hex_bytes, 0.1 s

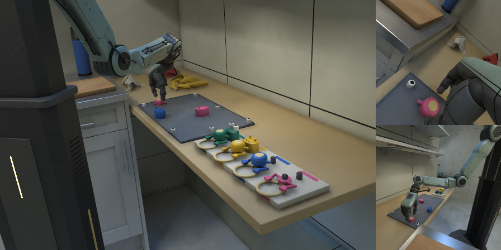R -163 445 1557, 0 100 0, -49 0 87, 35, tips 20 19 148, 20 93 150, 8 53 89, -13 49 80. Base. Camera 493, -3 36 93, 100 8 0

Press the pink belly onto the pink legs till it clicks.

8017FF84A800800800B32800800800800800800800800800800800800800800800
